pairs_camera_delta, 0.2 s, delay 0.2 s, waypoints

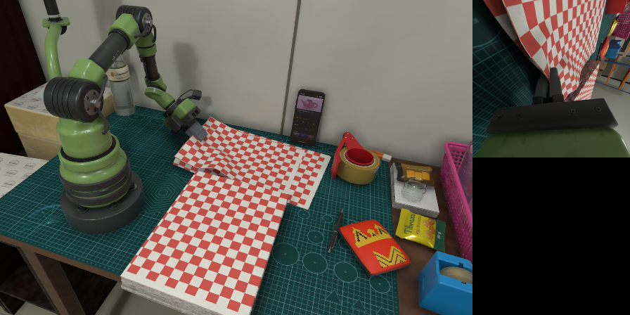R -104 -62 937, 68 71 18, 63 -44 -64, 2. Camera 564, 3 -80 -61

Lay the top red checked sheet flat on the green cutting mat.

position x=-5 y=+5 z=+15 rotation rx=-0.1 ry=+1.3 rz=-0.1 grip=-1
